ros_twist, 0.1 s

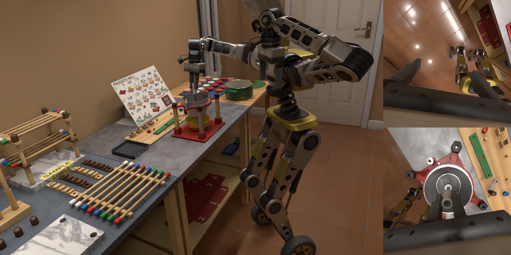R 383 -213 257, 15 8 -99, 46 -89 0, 20. L 240 300 391, 0 0 -100, -8 -100 0, 110. Base. Camera 762 1197 709, -21 -88 -43, -95 28 -10

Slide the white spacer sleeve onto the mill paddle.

right_twist: {linear: {x: 0.000, y: 0.000, z: -0.027}, angular: {x: 0.00, y: 0.00, z: 0.00}}
right_gripper: {position: 0.000}
left_twist: {linear: {x: 0.000, y: 0.000, z: 0.000}, angular: {x: 0.00, y: 0.00, z: 0.00}}
left_gripper: {position: 0.110}
cmd_vel: {linear: {x: 0.000, y: 0.000}, angular: {z: 0.00}}
